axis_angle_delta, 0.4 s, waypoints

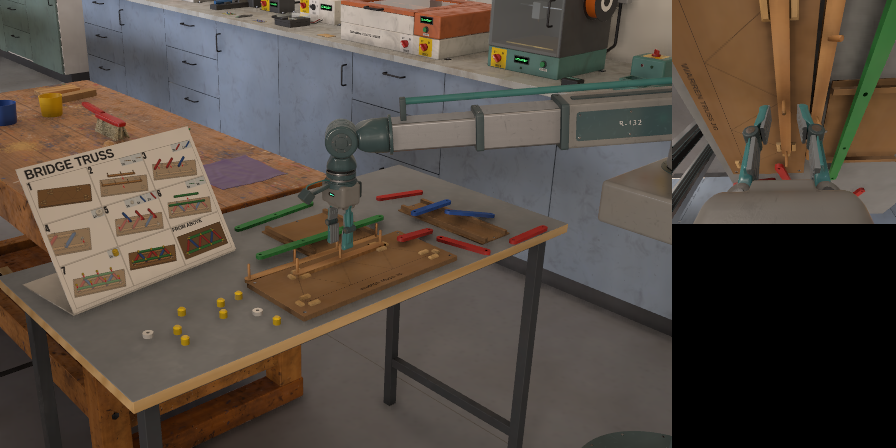R 548 572 64, 0 0 -100, 100 -1 0, 34. Base. Camera -704 1674 790, 70 -61 -38, -65 -76 1

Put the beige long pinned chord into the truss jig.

position: 4.5 -3.2 1.5; rotation: -0.01 -0.06 -1.00 1.0; gripper: 2.6
